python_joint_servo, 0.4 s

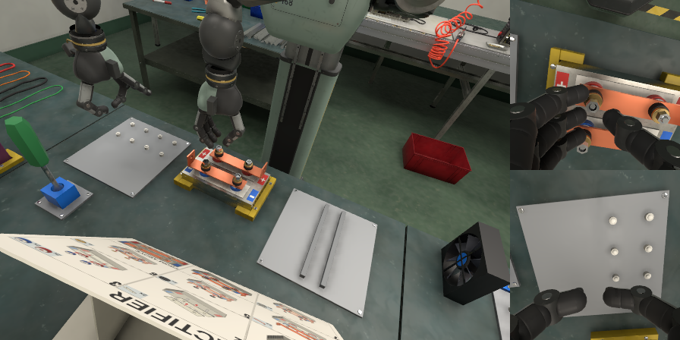R joints 116 44 -126 98 -70 16 -38, 554 -304 126, 1 0 -100, -100 1 -1, 13, tips 0 -16 129, 23 102 129, 0 14 130, -23 101 130. L joints 106 2 -109 93 -71 16 99, 482 -44 112, -1 1 -100, -15 99 1, 14, tips 0 16 145, 23 -15 146, 0 -15 147, -23 -15 147. Torso joints 721. Base. Camera 903 200 517, -66 -23 -72, -44 89 12
right.servo_j([2.026, 0.764, -2.197, 1.703, -1.226, 0.271, -0.671])
right.gripper.move(0.013)
right.move_thumb(0.000, -0.016, 0.129)
right.move_index(0.023, 0.102, 0.129)
right.move_middle(0.000, 0.014, 0.130)
right.move_ring(-0.023, 0.101, 0.130)
left.servo_j([1.857, 0.039, -1.909, 1.622, -1.239, 0.277, 1.731])
left.gripper.move(0.014)
left.move_thumb(0.000, 0.016, 0.145)
left.move_index(0.023, -0.015, 0.146)
left.move_middle(0.000, -0.015, 0.147)
left.move_ring(-0.023, -0.015, 0.147)
torso.move(0.721)
base.move(0.000, 0.000, 0.000)

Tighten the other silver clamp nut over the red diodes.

right.servo_j([2.027, 0.764, -2.196, 1.703, -1.226, 0.272, -0.671])
right.move_thumb(0.000, -0.016, 0.128)
right.move_index(0.023, 0.102, 0.130)
right.move_ring(-0.023, 0.102, 0.129)
left.servo_j([1.793, 0.051, -1.870, 1.598, -1.272, 0.231, 2.626])
left.move_thumb(0.000, 0.017, 0.145)
left.move_index(0.023, -0.014, 0.146)
left.move_middle(0.000, -0.016, 0.147)
left.move_ring(-0.023, -0.014, 0.147)
